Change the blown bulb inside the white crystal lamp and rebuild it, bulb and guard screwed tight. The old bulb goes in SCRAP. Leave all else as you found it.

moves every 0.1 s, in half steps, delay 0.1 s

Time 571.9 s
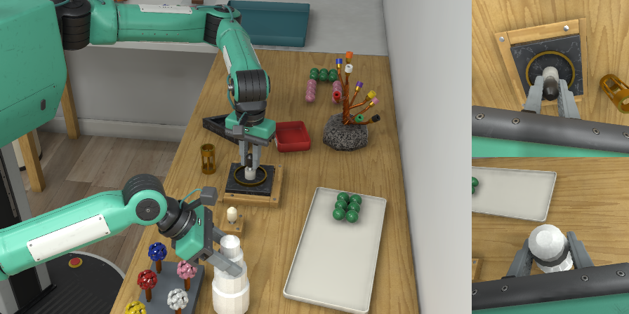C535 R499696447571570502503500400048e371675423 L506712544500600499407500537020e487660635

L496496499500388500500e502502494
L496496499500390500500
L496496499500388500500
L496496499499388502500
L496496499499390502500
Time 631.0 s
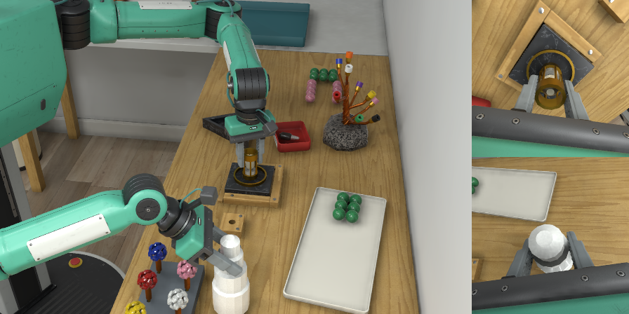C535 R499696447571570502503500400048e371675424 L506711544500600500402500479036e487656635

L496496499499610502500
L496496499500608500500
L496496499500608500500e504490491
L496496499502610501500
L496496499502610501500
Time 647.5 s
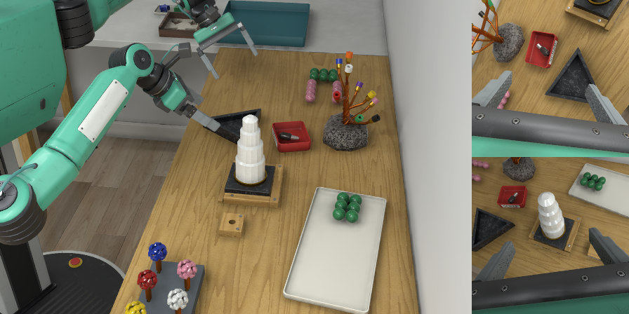C535 R483670534567570524534500406109e401664447 L498677606550582472414546479108e425646701

hold
hold
R499500502
hold
hold
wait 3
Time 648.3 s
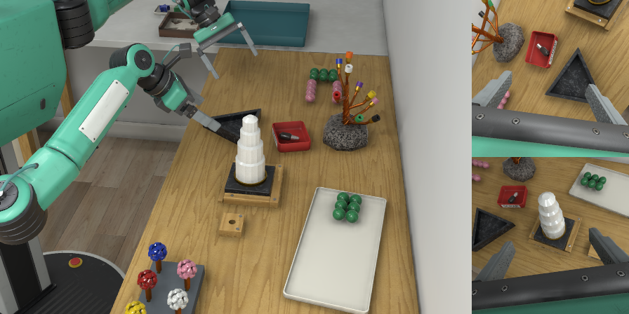C535 R484670535567570524534500406109e401664448 L498677606550582472414546479108e425646701

hold
hold
hold
hold
hold
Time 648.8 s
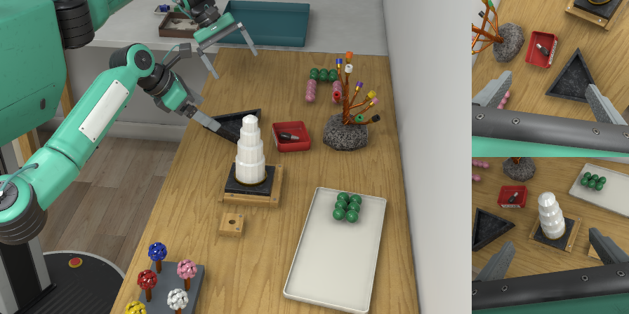C535 R484670535567570524534500406109e401664448 L498677606550582472414546479108e425646701

done
